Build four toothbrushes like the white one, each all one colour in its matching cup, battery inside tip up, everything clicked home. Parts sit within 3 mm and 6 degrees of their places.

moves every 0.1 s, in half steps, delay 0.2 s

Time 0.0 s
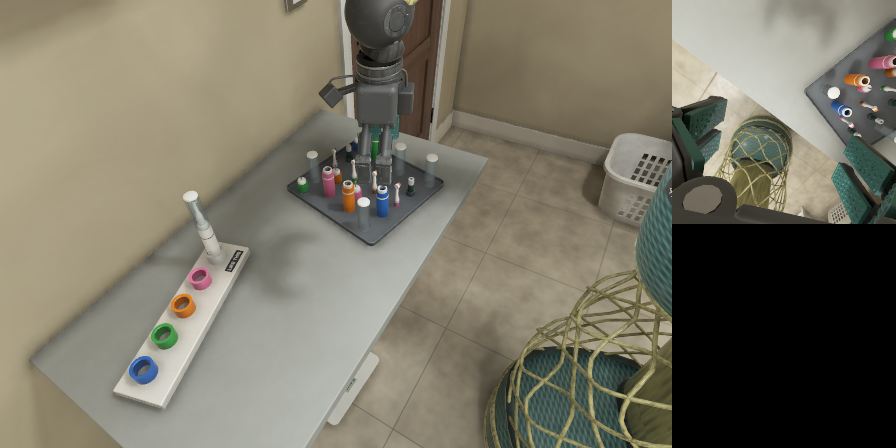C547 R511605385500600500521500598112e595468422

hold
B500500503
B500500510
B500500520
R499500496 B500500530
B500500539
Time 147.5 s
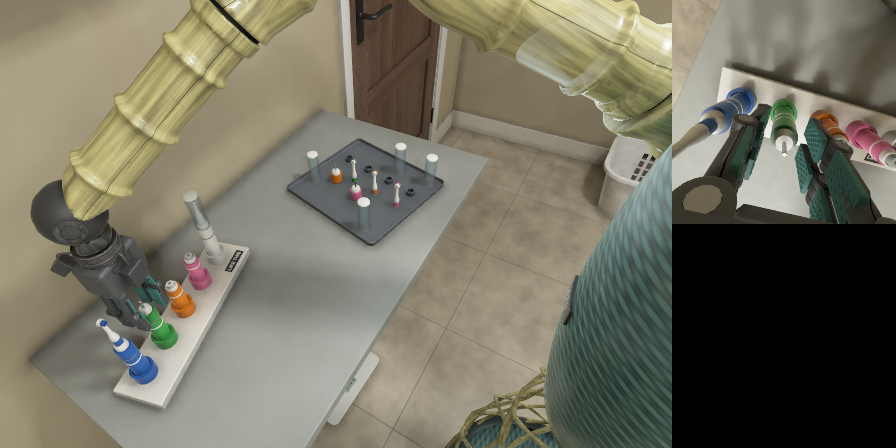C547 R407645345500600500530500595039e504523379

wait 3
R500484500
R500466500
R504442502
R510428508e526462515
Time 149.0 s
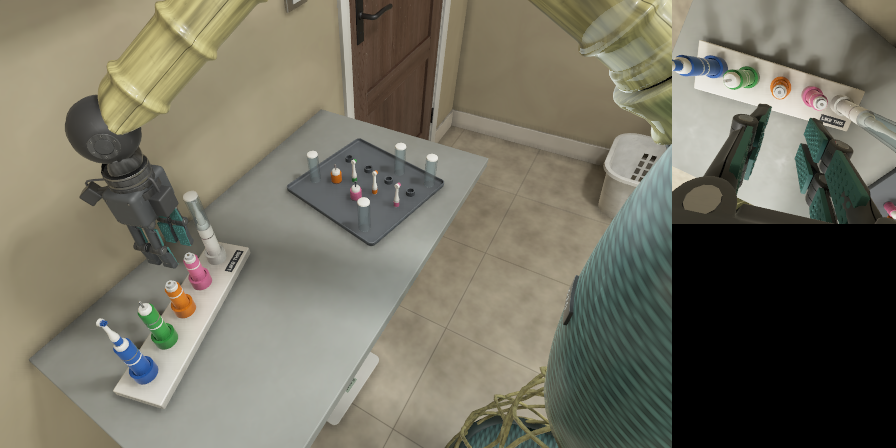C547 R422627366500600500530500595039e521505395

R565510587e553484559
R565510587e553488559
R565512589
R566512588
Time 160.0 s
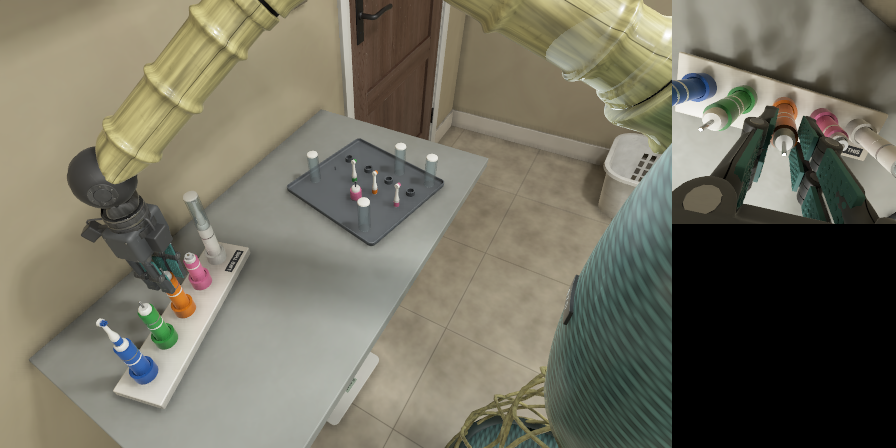C547 R413644361500600500530500595024e510519389

R500506500
R502502499500500500514
hold
hold
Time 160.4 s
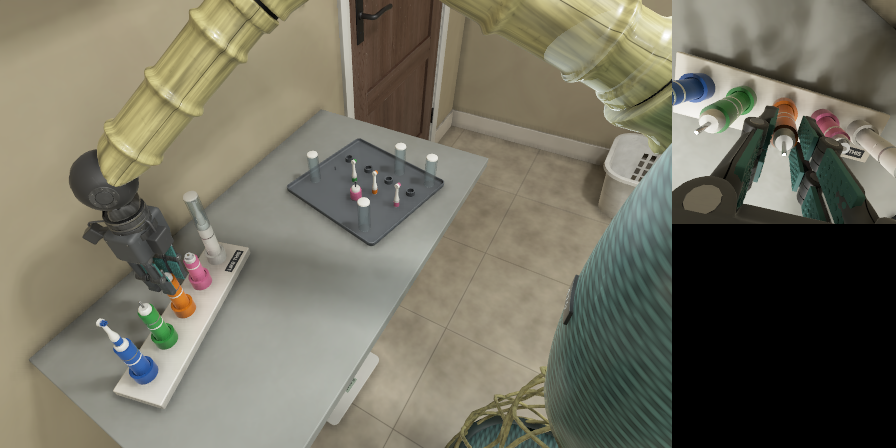C547 R413646362500600500530500595024e509520389

hold
hold
hold
R500484500
R500464500
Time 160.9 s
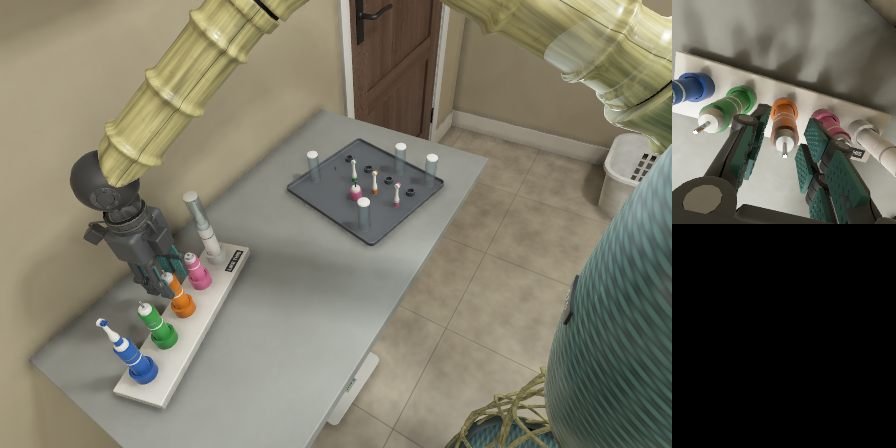C547 R413646361500600500530500595039e509520389

R504440502
R511428507e530460514
R530432526
R553450547500498500500
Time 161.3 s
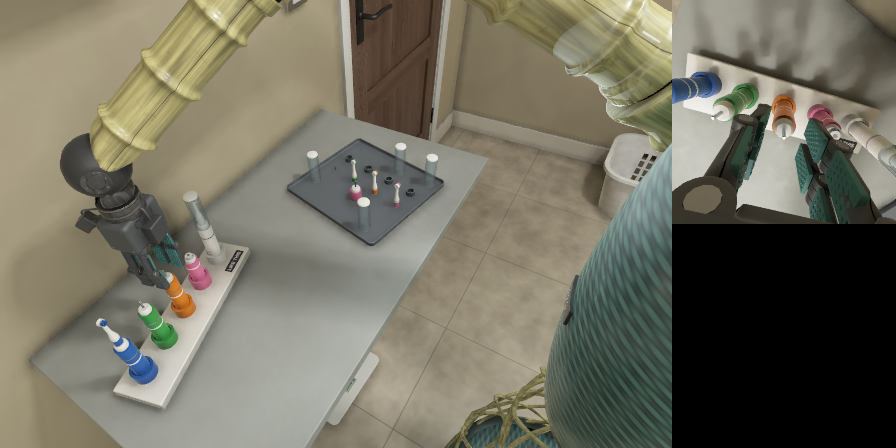C547 R413637362500600500530500595039e511516389

R572474564
R581492570499496498500e561462561
R582506572499496498500e561472564
R583514573e558476560
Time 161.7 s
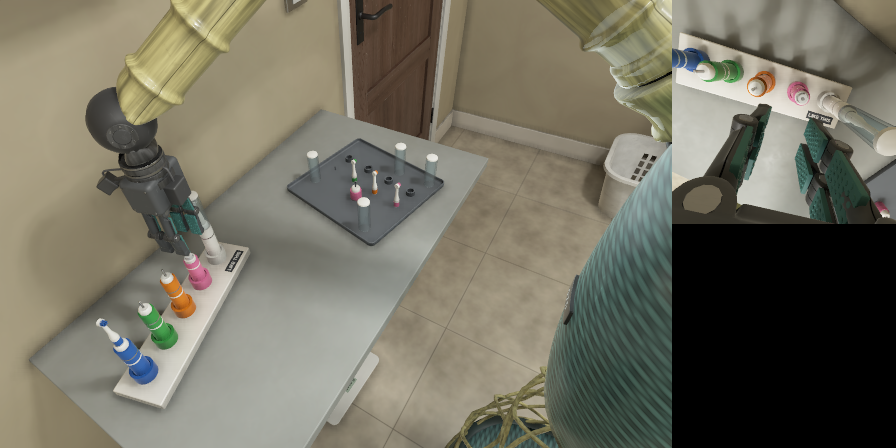C547 R426628373499600501529500596039e522505397

R585516572500498500500e558478556
R585514572500496500500e559480553
R585516572e559484553
R583516573501498497500e559488553
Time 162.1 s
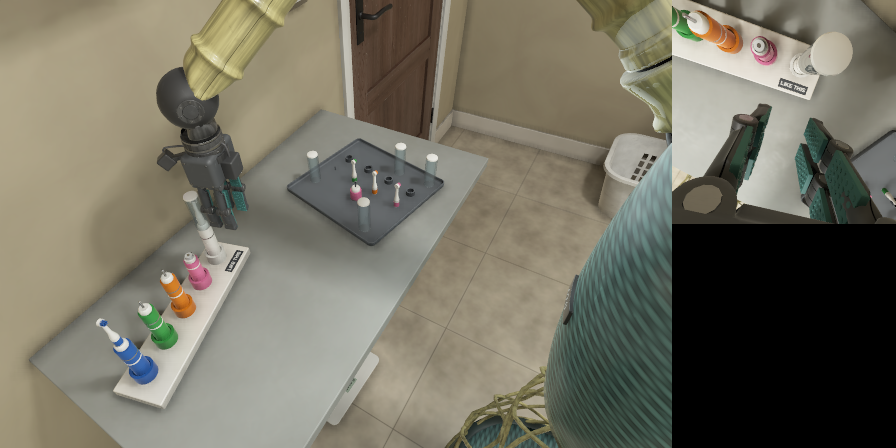C547 R444631389499600500527500596039e535499410

R582516572501498497500
R582516572500496500500
R583516573500496500500
R585516572e565498549
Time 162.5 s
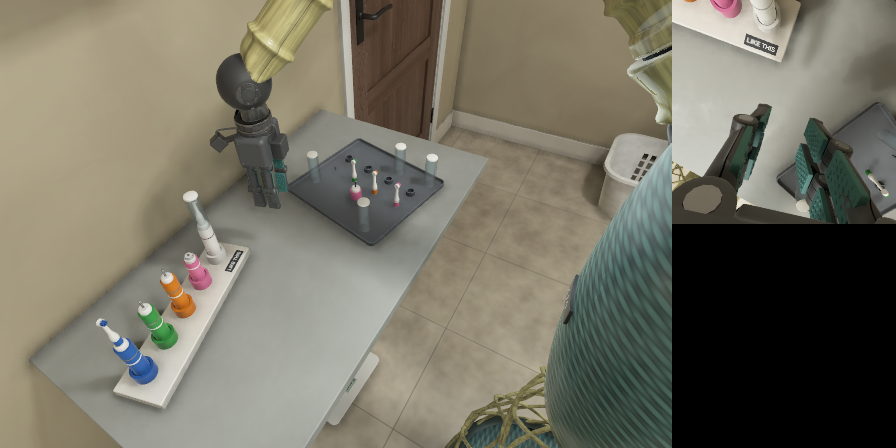C547 R462634405500600500525500597039e549496422

R583516573501498497500e567500548
R582516572501496497500e568502545
R582518572e568502542
R584518571502498499500e567504541
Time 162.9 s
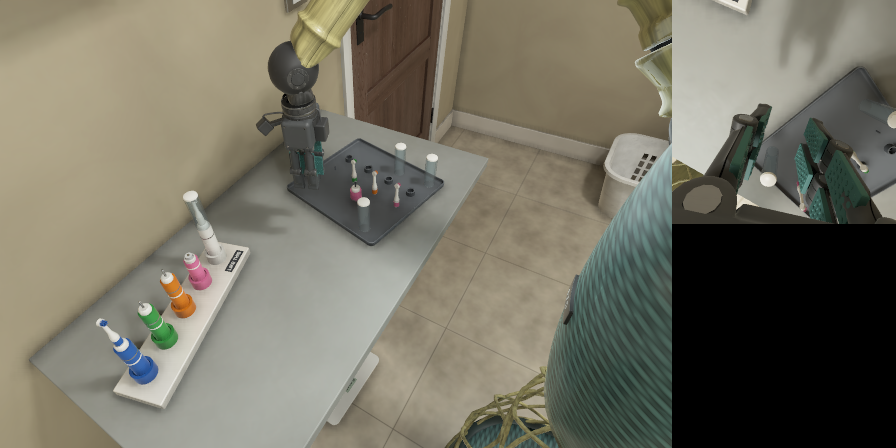C547 R480638421500600500523500597039e563495432

R577524568500498500500
R566528558500498500500
R546532540502498499500
R524526520
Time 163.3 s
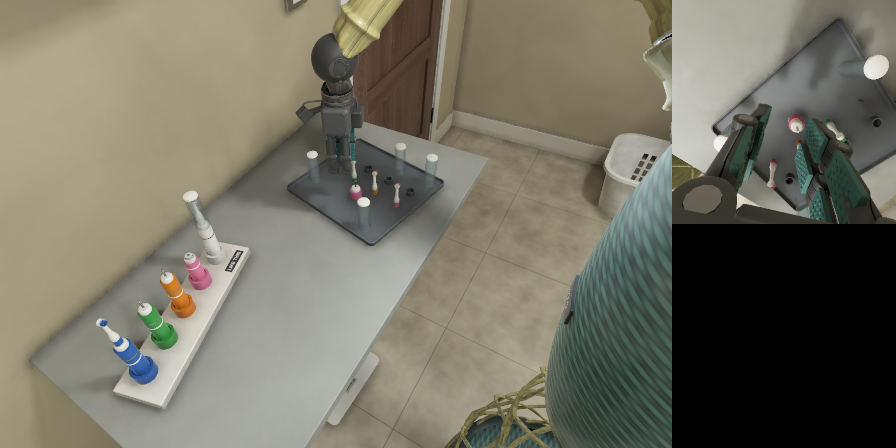C547 R497642436499600499521501598039e579496442

R509514506
R502504499
R499500498
hold
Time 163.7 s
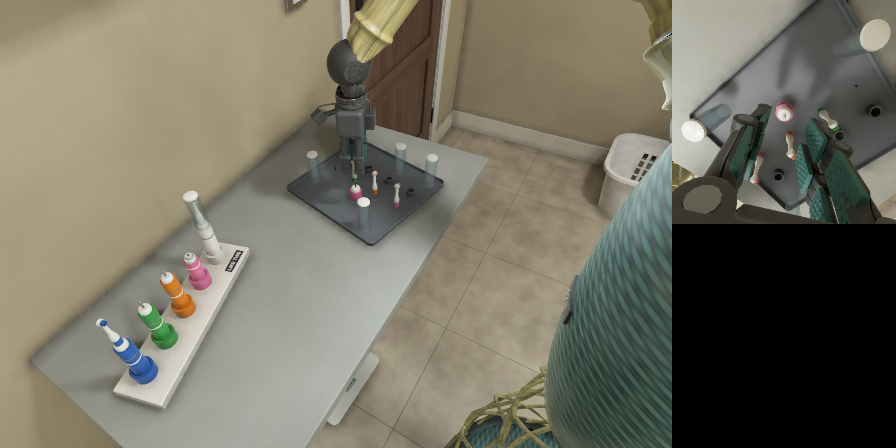C547 R502647440500600500520500598039e582498445

hold
hold
hold
R499498498
hold
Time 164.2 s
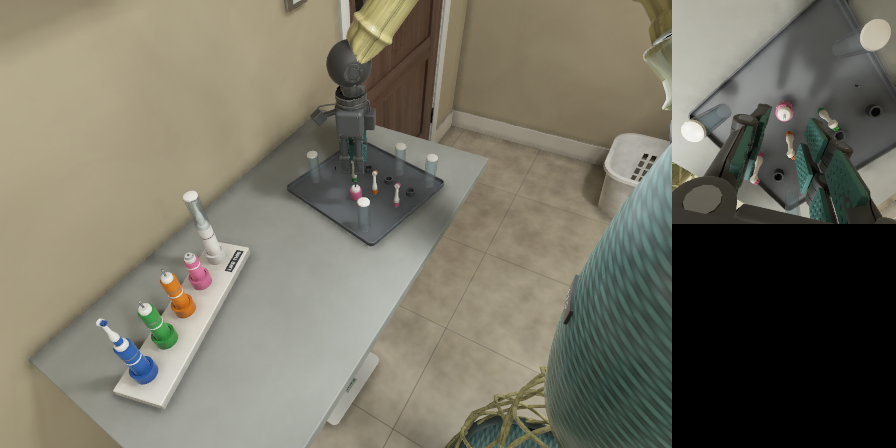C547 R502647440500600500521500598039e581498444

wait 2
R500516500
R500536500e482522509
R500562500
R501576502
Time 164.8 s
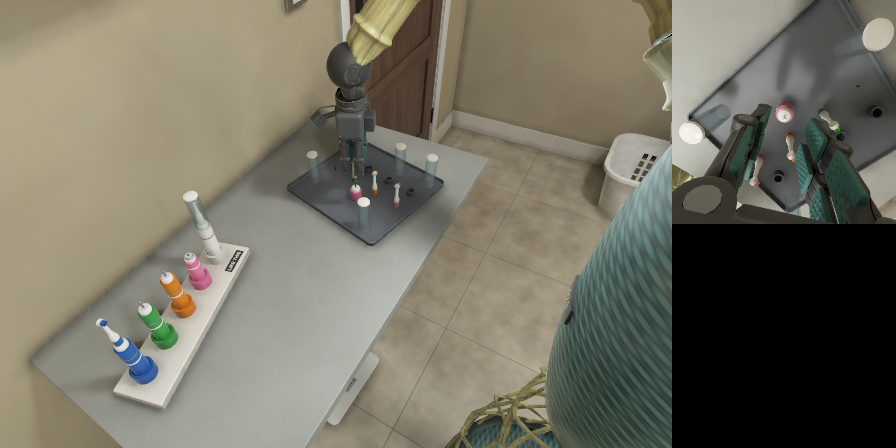C547 R502649440500600500520500598039e580499444

R500574500
R499560498
R501536497
R502516499
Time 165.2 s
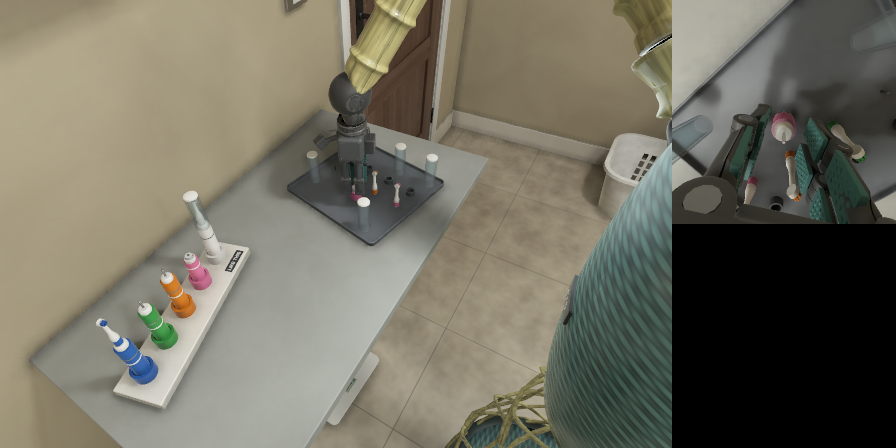C547 R502665440500600500520500598039e571506446

hold
hold
R499498498500500500461
Re504506507
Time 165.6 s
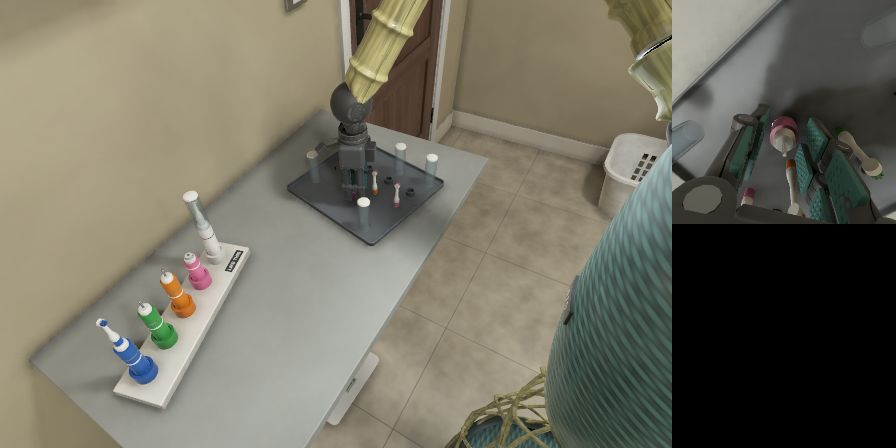C547 R502668440500600500520500598039e567509446

R500500500
hold
hold
hold
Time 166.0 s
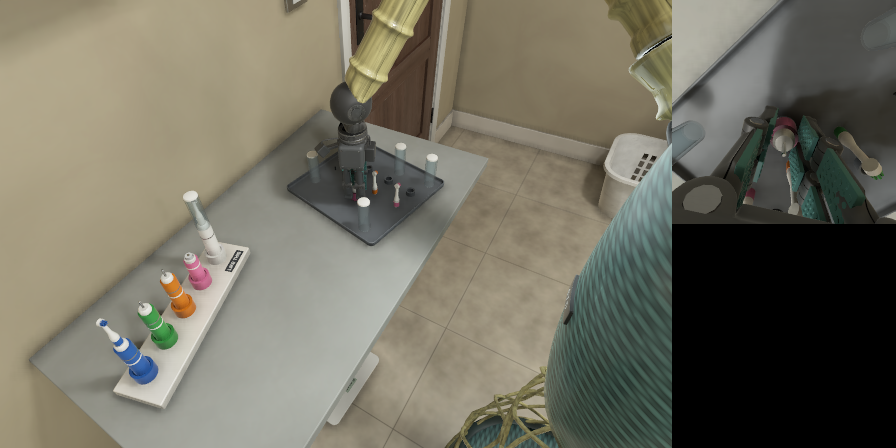C547 R502668440500600500520500598025e568509447

R499486498
R499468498
R493442493
R483424484
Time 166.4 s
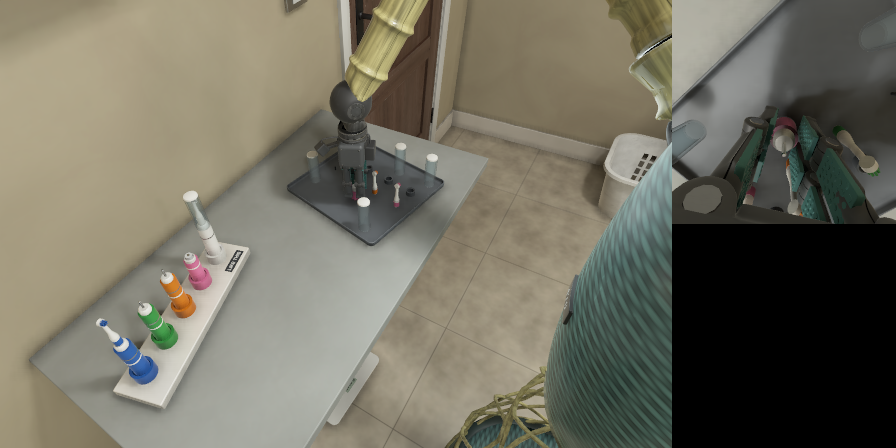C547 R502666440500600500520500598025e568509446

R463420471e520466483
R444426459499502498500e498474478
R432436450e477478470
R426444445500504500500e467482466
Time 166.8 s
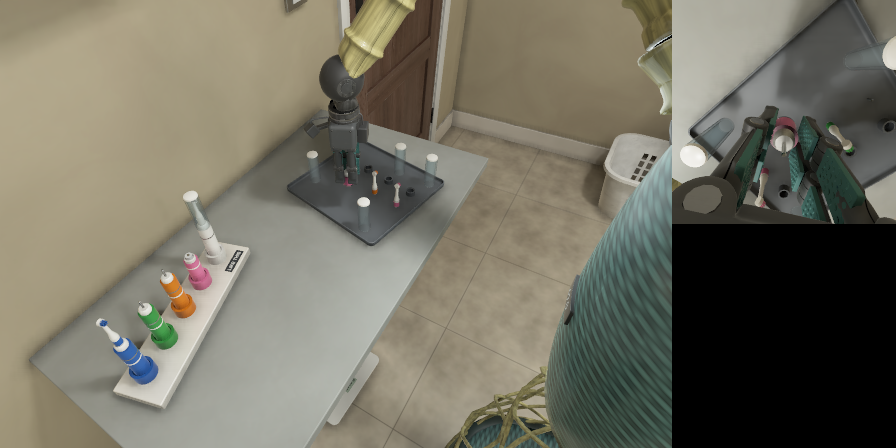C547 R496651436500600500521500598025e574501444

R424450441
R422454442
R422458442498502501500
R422460442498504501500e455496465
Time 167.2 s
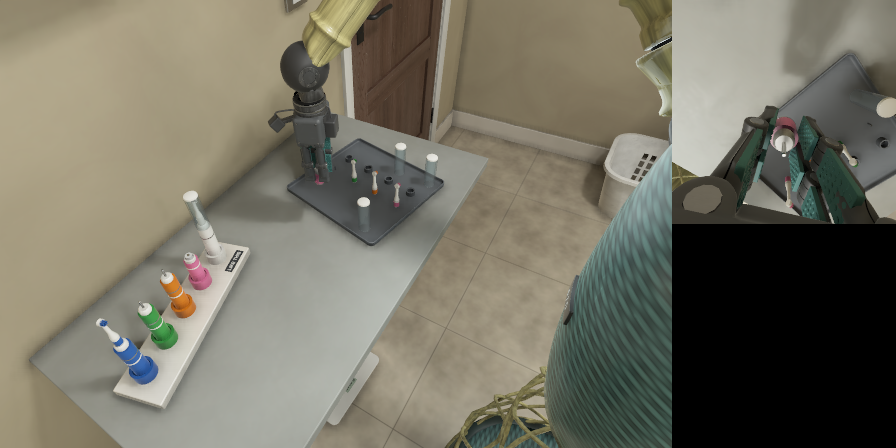C547 R480639424500600500523499597025e567497436

R422458442500504500500e455498465
R422458442e452498461
R421458441501502502500e453498458
R421458441
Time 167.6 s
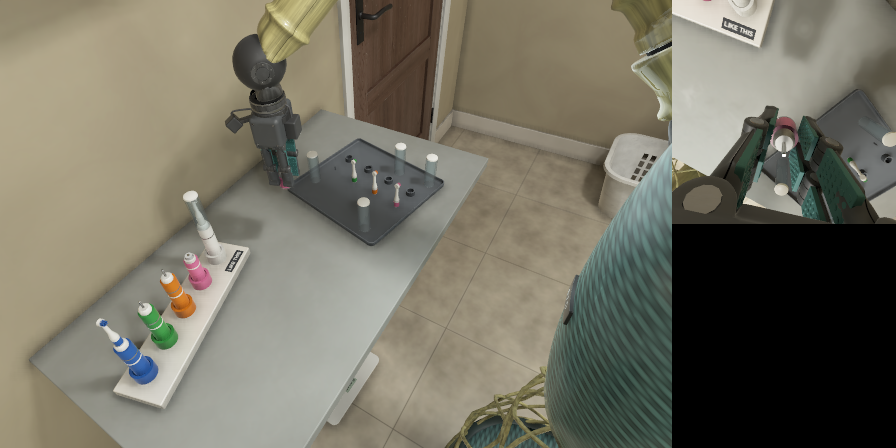C547 R461629410501600500525500597025e554495425

R422458442498504501500
R422458442498504501500
R421460441e452508457
R421462441501502502500e451512455
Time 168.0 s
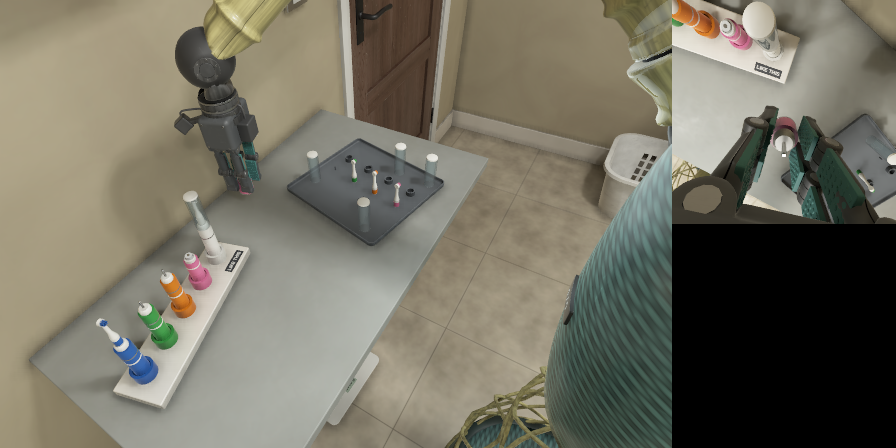C547 R446621399501600500527500596025e546495418

R420476439500504500500e444520452
R419494442500504500500e439530451
R429526450e437540459
R445556461
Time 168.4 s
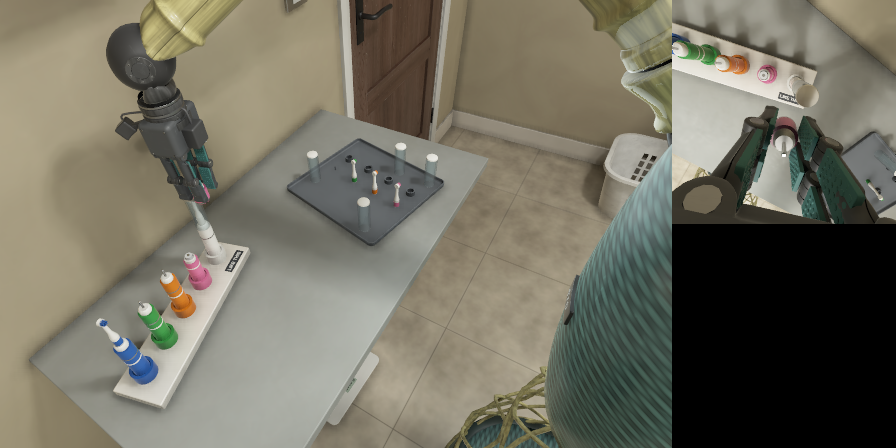C547 R429614386501600500529500596025e535498408

R465576474499502503500
R480582487
R492566495
R499544498
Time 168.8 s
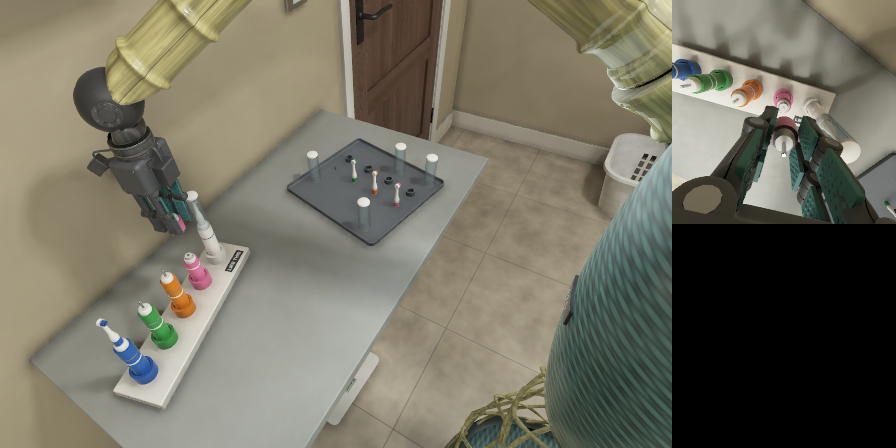C547 R418627378501600500531500595025e522508400

R500518500
hold
hold
hold
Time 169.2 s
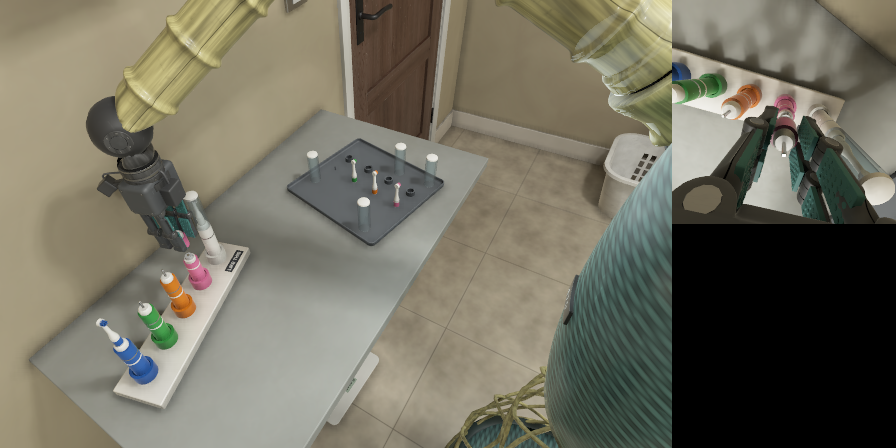C547 R417635378500600500531500595025e518513399

hold
R502500499
R502508499e499506506
R500520500e494514506
R499532503e490518504
R499538503e488520500
R502536499e488518500
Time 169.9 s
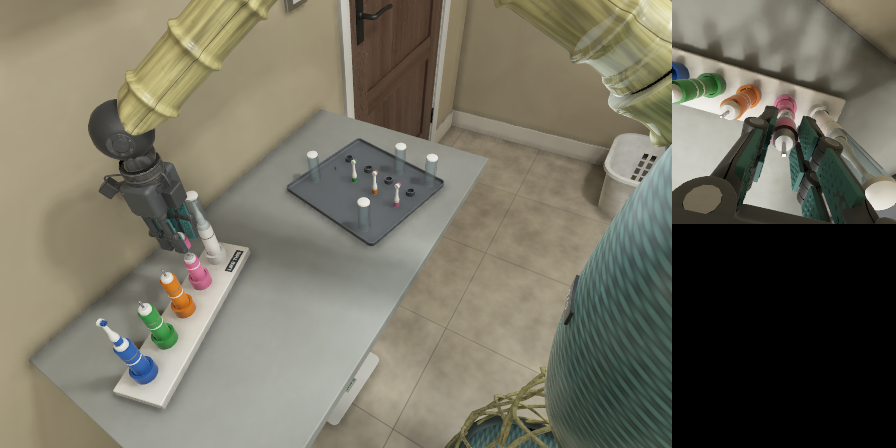C547 R418637378500600500530500595025e517514400

R502528499e490514499
R500518500e493510500
R500518500e493510500
R500520500e493512500
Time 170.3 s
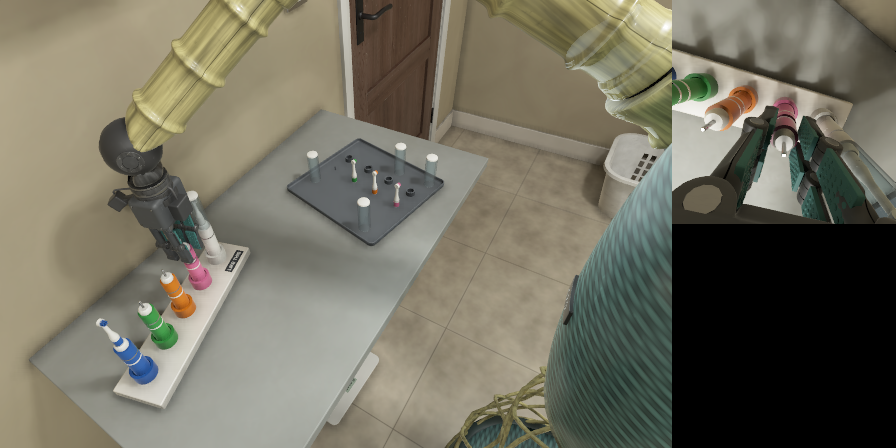C547 R418644378500600500530500595025e515518400

R502526499e493514500
R500530500e492516498
Re493514500
hold
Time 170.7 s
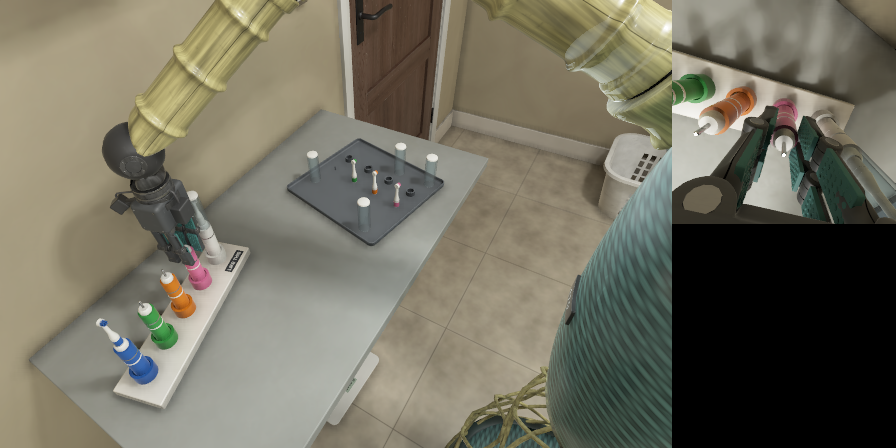C547 R418646378500600500531500595025e514519400

hold
R502514499
R502502499
R502494499
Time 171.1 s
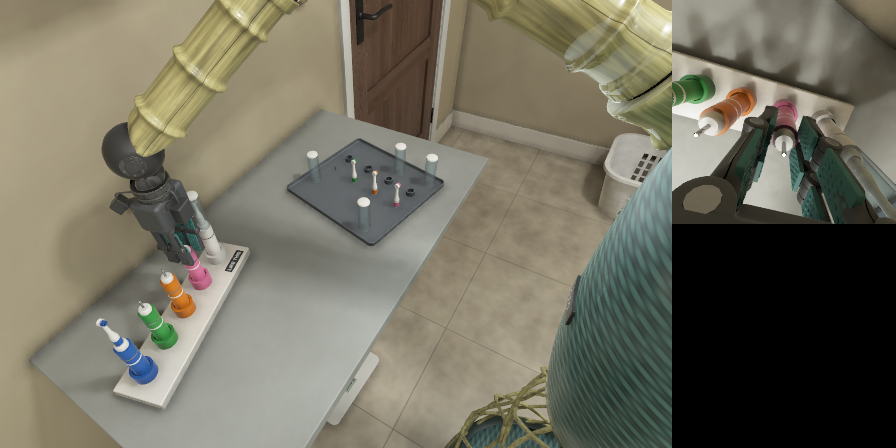C547 R417646378500600500531500595025e514519400

R502490499
R502488499
hold
hold
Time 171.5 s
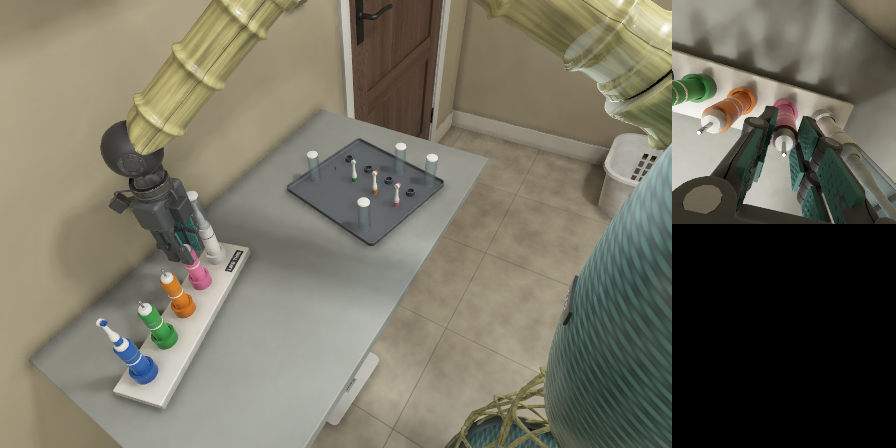C547 R418645378500600500530500595025e515518400

hold
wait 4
R500506500
R500510500
R500508500
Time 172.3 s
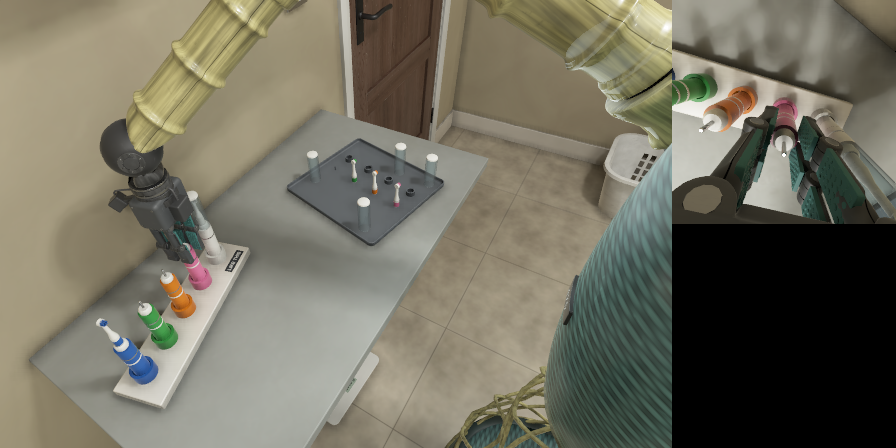C547 R418644378500600500530500595025e515518400

R500502500500500500514
hold
hold
hold
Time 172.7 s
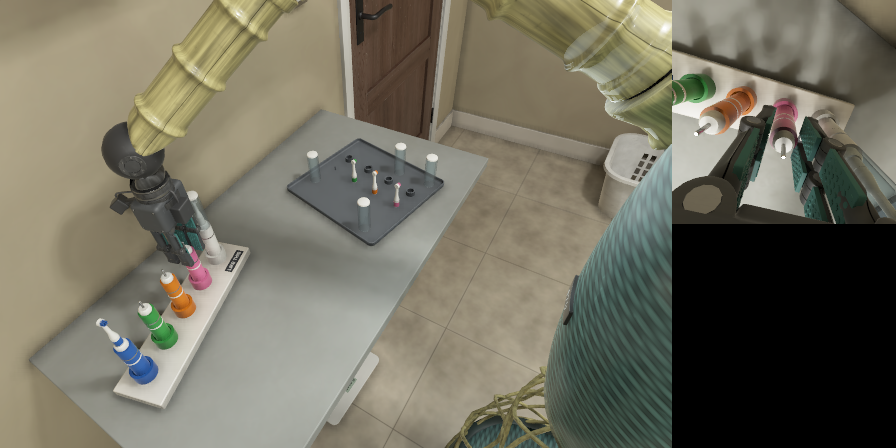C547 R418646378500600500530500595038e515518400

R502500499
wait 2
R500500500
hold
R500498500
R500484500
R500466500e511484503
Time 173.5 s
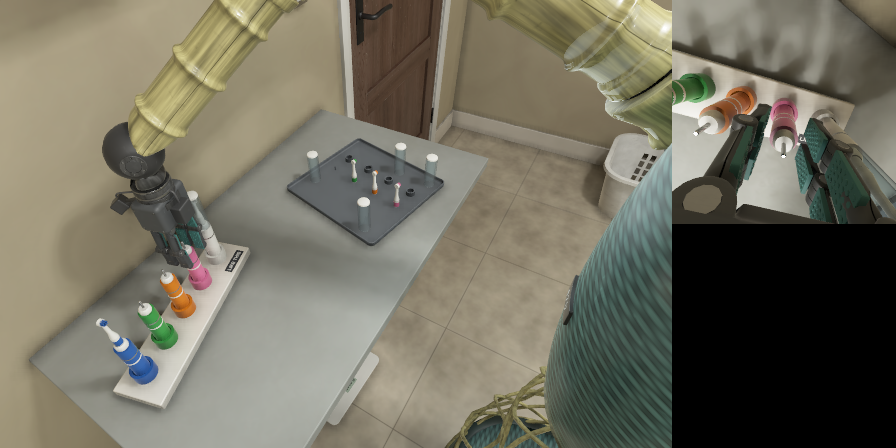C547 R418646378500600500530500595039e515518400

R502436499e521468503
R502414499e527458502
R503402501e532454502
R509406506500496500500e535456507
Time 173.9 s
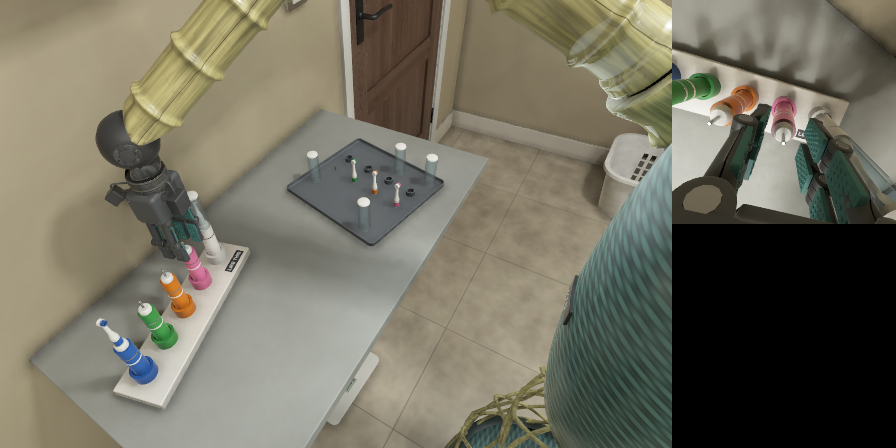C547 R418639378500600500530500595039e517515400

R526428524500490500500e542460523
R548454543500484500483e551466541
R566482561499476498500e560476559
R576502570499472498500e562484570
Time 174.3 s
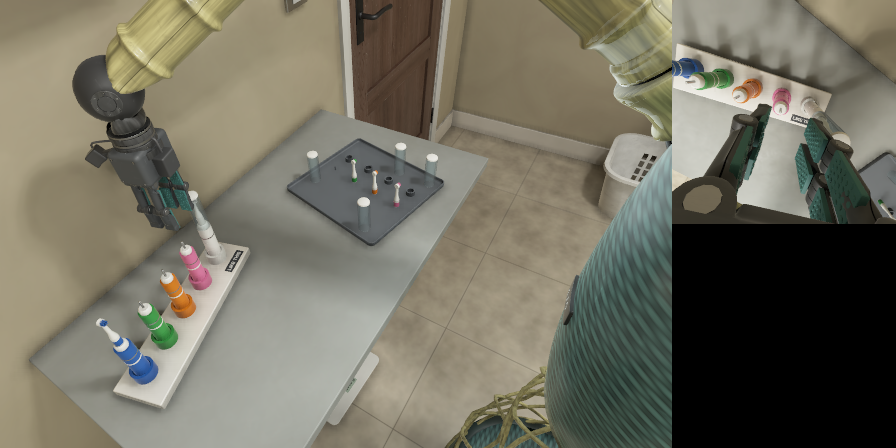C547 R420620380500600500527500596039e525505402

R580518575500470500500e564492573
R580524575500470500500e563498572
R580528573501470497500e562504570
R578528574502470499500e564506569
